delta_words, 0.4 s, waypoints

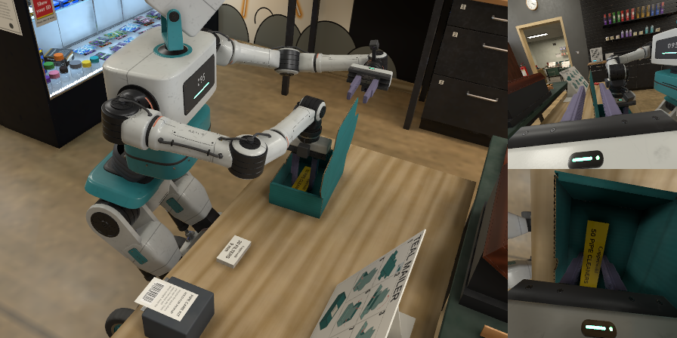R 182 922 1175, 0 100 0, 91 0 -41, 43. L 324 668 1262, -41 0 -91, -91 0 41, 36. Base. Camera 939, 2 60 80, 100 -4 0

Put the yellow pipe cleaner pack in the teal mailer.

R right 0 cw 1 open 16 L right 0 B500500500
